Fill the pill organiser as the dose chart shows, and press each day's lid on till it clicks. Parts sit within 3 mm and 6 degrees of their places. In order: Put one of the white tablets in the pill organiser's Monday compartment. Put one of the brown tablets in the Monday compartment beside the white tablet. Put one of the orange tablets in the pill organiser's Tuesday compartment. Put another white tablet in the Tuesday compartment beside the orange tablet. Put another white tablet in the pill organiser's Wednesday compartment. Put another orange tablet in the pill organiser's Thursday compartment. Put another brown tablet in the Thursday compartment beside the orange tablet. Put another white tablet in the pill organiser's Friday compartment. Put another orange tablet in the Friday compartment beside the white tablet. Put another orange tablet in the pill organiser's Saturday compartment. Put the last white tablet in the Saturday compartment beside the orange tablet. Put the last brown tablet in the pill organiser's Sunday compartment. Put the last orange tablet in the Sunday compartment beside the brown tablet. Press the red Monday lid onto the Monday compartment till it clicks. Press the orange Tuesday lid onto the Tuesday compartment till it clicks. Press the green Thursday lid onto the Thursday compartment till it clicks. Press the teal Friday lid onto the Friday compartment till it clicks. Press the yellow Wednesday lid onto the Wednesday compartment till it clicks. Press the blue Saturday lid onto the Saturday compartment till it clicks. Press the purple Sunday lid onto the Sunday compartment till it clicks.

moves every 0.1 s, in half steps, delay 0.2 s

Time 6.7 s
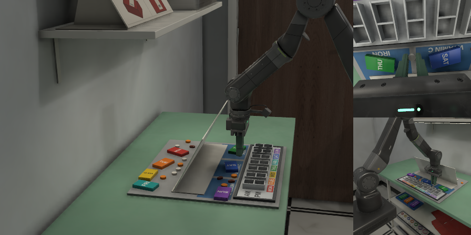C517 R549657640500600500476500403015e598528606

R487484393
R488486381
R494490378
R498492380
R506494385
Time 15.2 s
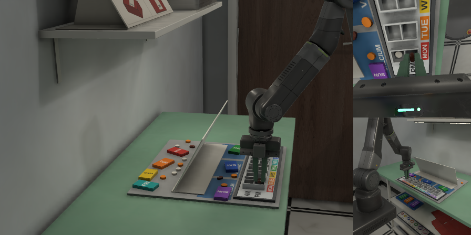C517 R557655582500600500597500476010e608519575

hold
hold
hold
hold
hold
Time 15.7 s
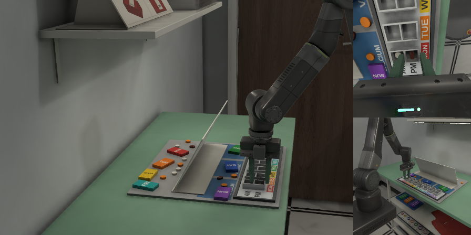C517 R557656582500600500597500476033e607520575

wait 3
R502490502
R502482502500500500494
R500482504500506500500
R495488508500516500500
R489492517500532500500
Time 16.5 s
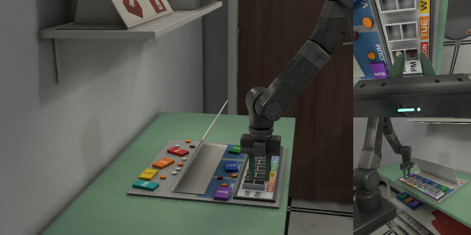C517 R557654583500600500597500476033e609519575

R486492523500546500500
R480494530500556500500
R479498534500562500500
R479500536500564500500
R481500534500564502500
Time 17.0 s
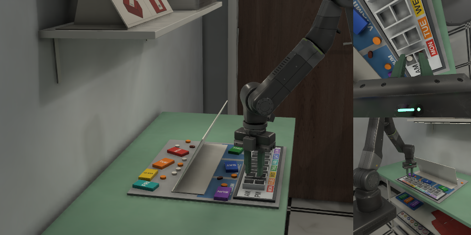C517 R553652588500600500580500440027e608519578

R479502534500564502500
R479504534500564500500
R479506534500564500500
R479508534500564500500
R481508532500560500500
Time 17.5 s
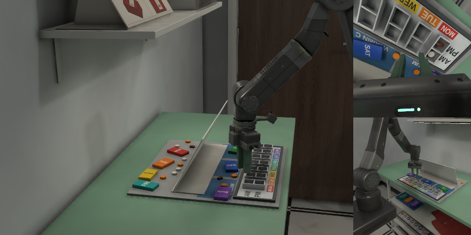C517 R547653598500600500532500405027e603521582

R482510530500554500500
R486510521502544500500
R491510515502532500500
R497506508500518502500
R500504504
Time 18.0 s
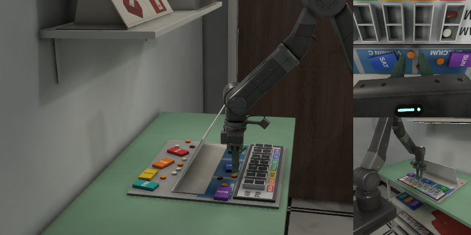C517 R542656605501600500482500402027e598525586

R502502502500502500500
hold
R500498500
hold
hold
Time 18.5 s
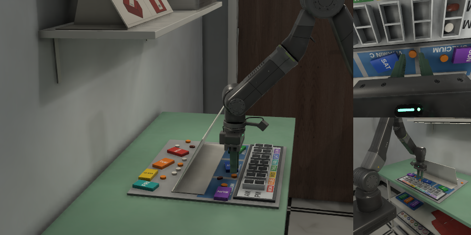C517 R541657606500600500476500403027e596526587

hold
R502508498
R504518498
R502518500
R502514500500500500497
R502508500
R502504500
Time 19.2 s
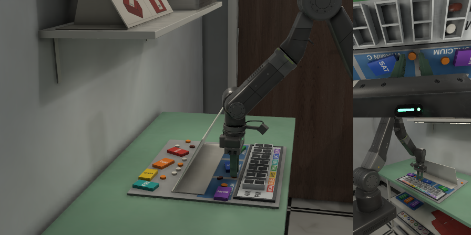C517 R541660606500600500477500403027e594527587

hold
R502500500500500500497
hold
R502498500500500500497
hold
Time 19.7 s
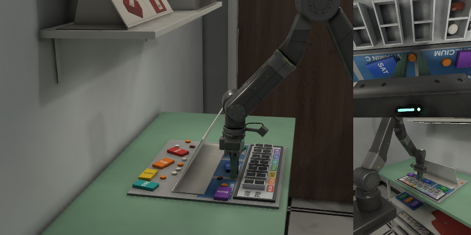C517 R541661606500600500477500403021e593528587

R500496500500500502496
R500486500
R504476498500500500500
R507470491
R512470481
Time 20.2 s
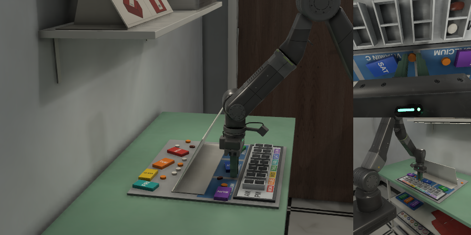C517 R541661606500600500477500403017e594527587

R531472469
R547476464
R548490472
R539502483
R523506490
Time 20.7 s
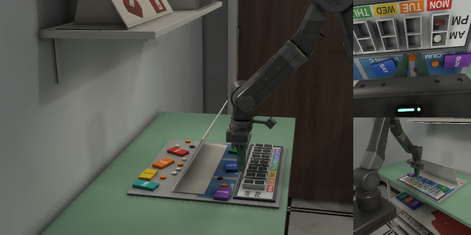C517 R547653600500600500477500403017e603521583

R512506495
R506504499
hold
hold
hold
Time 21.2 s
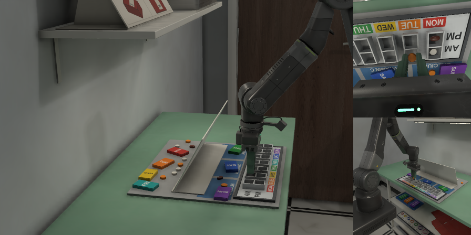C517 R553654597500600500477500403017e605520582

R502504500
R502510500
R500510500
R500504500500500500516
R502500500
hold
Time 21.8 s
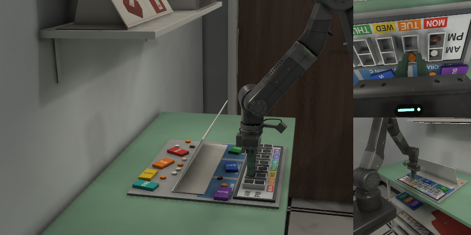C517 R553656597500600500477500403017e604521582

hold
hold
hold
hold
hold
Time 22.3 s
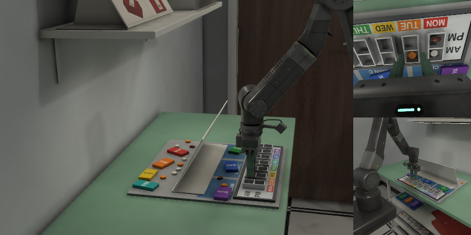C517 R553656597500600500477500403033e604521582

R502490500
R500480502500500500490
R496474502
R490468503500500502500
R476446506500500504500
R463424511501500506500
R451408516501500506500
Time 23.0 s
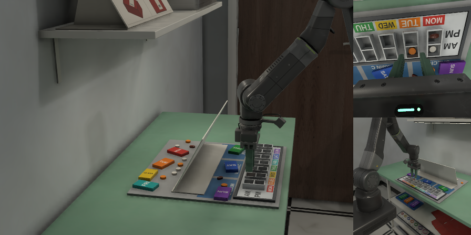C517 R552651597500600500477500403033e607519582

R443400517503500506500
R435400518503500508500
R431406520503500508500
R426424522501500506500
R424450523500500504500
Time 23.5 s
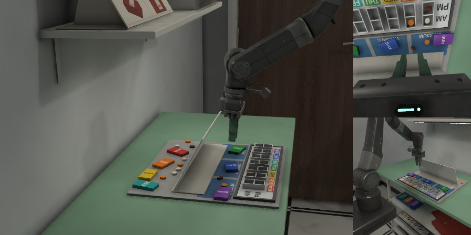C517 R539629601494600501477500403023e615515584

R423488521
R427522520
R431558520500500496500
R435584520497500490500
R439600517497500486500
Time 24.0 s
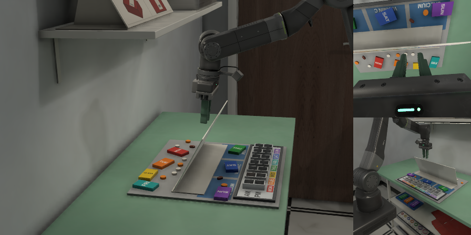C517 R517618607491600502477500403023e604521586

R443602517496500482500
R451598514494500480500
R459592514494500482500
R469572509497500488500
R480550506497500492500
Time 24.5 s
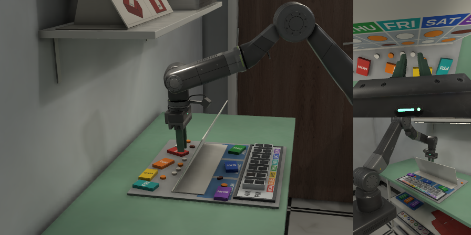C517 R500643611506600499477500403023e577544590

R490528503
R496512502
R500502500500500500500
hold
hold
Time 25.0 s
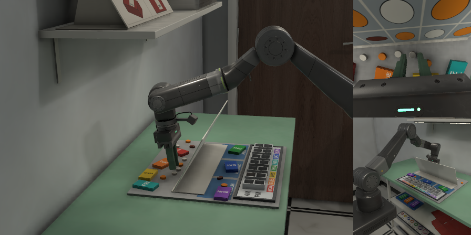C517 R494656613513599496477500403023e567557592

hold
R502508500
R502518500
R502520500
R502516500
R502510500
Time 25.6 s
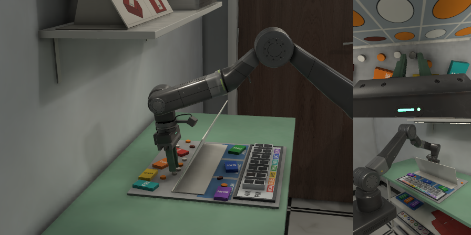C517 R494659613514599496477500403023e566559592

R502504500500500500497
hold
hold
R502498500500500502497
hold
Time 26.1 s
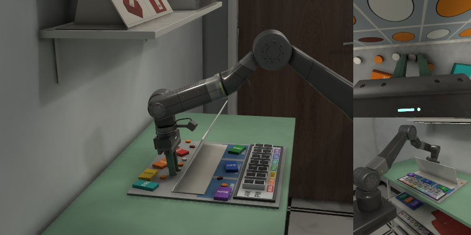C517 R494661613514599496477500403020e566560592

R502498500500500500497
hold
R502498500500500500497
hold
hold
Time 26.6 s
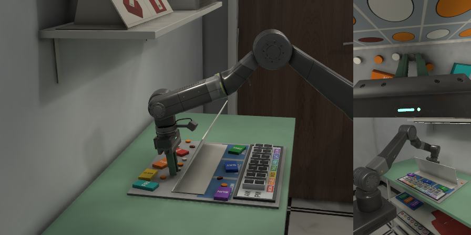C517 R494661613513599497477500403015e566560592

hold
R502486500
R502474500
R506466499500500502500
R512464497502500504500
R526440494503502508500
R537414491503502514500
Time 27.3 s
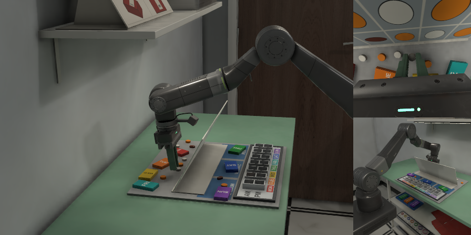C517 R495656613512599497477500403015e567557592

R549394488506500520500
R557388483506500522500
R563386483504500522500
R567390482504500518500
R571410482
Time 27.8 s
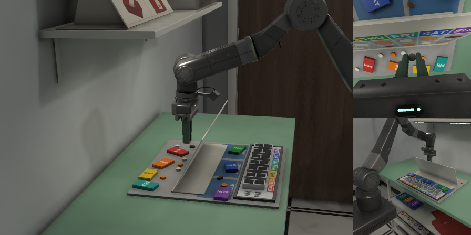C517 R505634610498600500476500403015e587534588

R573438480
R579482479499500494500
R588522476497500488500
R592558476497500484500
R590580476497500484500
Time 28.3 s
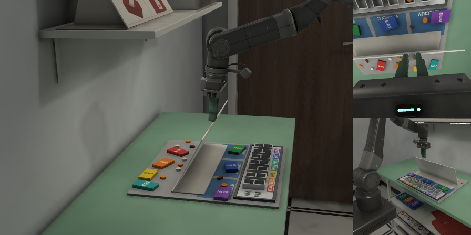C517 R527615604493600502476500403015e612517585

R586594477497500484500
R582596477495498484500
R575594480495498486500
R567588482497500488500
R551570486499500490500
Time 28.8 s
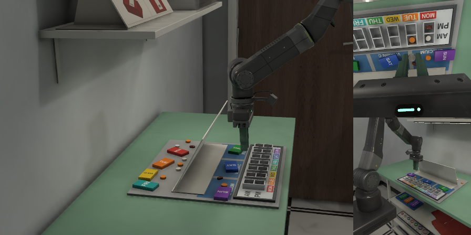C517 R550639598507600498477500403015e613516584

R533550491499500494500
R520528496
R510512499
R504504500
hold
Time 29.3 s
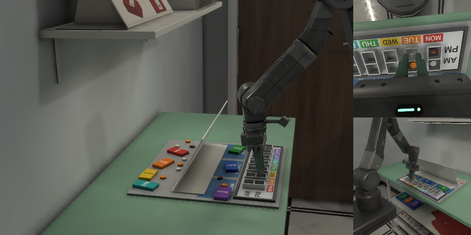C517 R560654595513599497477500403015e605520582

hold
hold
R502504500
R502508500
R500506500498500498500
R500504500498500500518
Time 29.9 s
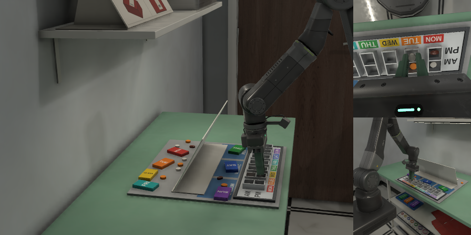C517 R560655595513599497477500403015e604521582

R502502502500500500500
hold
hold
hold
hold
